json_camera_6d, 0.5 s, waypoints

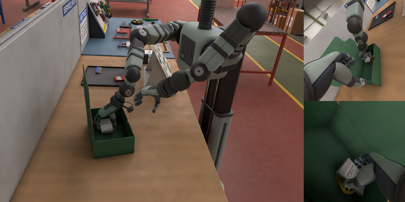R -208 117 1221, -6 87 50, -95 10 -28, 52, tips 14 6 105, 17 70 105, 3 70 105, -10 70 102. L -19 19 1033, -23 78 58, 82 47 -31, 53, tips 12 -6 105, 17 -72 105, 3 -72 105, -10 -73 102. Base. Camera 747, 7 -87 -49
{"right": {"position": [-0.208, 0.117, 1.221], "rotation": [0.294, 0.489, -0.821, -0.954, 0.100, -0.282], "gripper": 0.052, "thumb": [0.014, 0.006, 0.105], "index": [0.017, 0.070, 0.105], "middle": [0.003, 0.070, 0.105], "ring": [-0.010, 0.070, 0.102]}, "left": {"position": [-0.019, 0.019, 1.033], "rotation": [0.516, -0.403, 0.756, 0.824, 0.474, -0.310], "gripper": 0.053, "thumb": [0.012, -0.006, 0.105], "index": [0.017, -0.072, 0.105], "middle": [0.003, -0.072, 0.105], "ring": [-0.010, -0.073, 0.102]}, "base": [0.000, 0.000, 0.000]}

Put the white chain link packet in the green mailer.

{"right": {"position": [-0.203, 0.057, 1.190], "rotation": [0.302, 0.489, -0.818, -0.951, 0.104, -0.290], "gripper": 0.064, "thumb": [0.014, -0.001, 0.105], "index": [0.017, 0.079, 0.105], "middle": [0.003, 0.078, 0.105], "ring": [-0.010, 0.079, 0.102]}, "left": {"position": [-0.019, 0.019, 1.033], "rotation": [0.516, -0.402, 0.756, 0.824, 0.474, -0.310], "gripper": 0.053, "thumb": [0.013, -0.006, 0.104], "index": [0.018, -0.071, 0.105], "middle": [0.004, -0.072, 0.105], "ring": [-0.010, -0.073, 0.102]}, "base": [0.000, 0.000, 0.000]}
